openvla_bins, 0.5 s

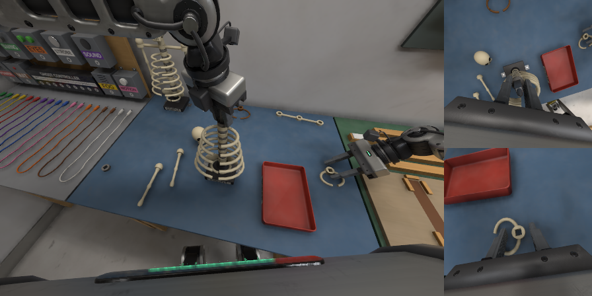R 379 74 511, -64 44 63, 5 -79 61, 46. L 2 -71 352, 17 43 89, 75 53 -40, 25. Base. Head -4 53. Camera 471, 0 -60 -80

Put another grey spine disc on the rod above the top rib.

128 129 129 128 128 128 0 128 128 129 127 128 128 104 128 128 128 128 128
